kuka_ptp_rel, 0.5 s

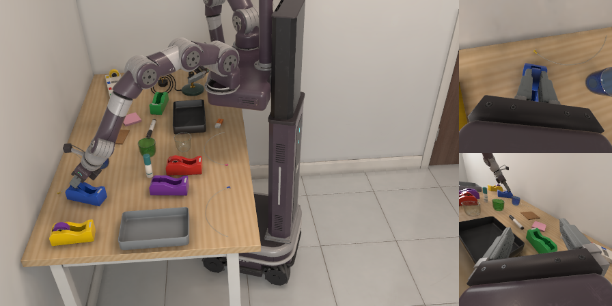R joints 38 40 66 86 -96 -85 143, 351 -136 933, 51 86 -7, 79 -44 42, 94. L joints 55 67 14 65 74 33 59, 485 587 854, 63 -2 -77, -4 -100 -1, 18. Torso joints 755. Base. Camera -433 1664 1895, 25 -77 -59, -96 -28 -4

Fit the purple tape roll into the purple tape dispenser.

R: PTP_REL {A1 0.05, A2 0.00, A3 0.00, A4 0.00, A5 -0.05, A6 0.00, A7 -0.01}
L: PTP_REL {A1 0.05, A2 -0.17, A3 0.12, A4 0.12, A5 0.16, A6 0.12, A7 -0.17}
L: GRIP(45.7)
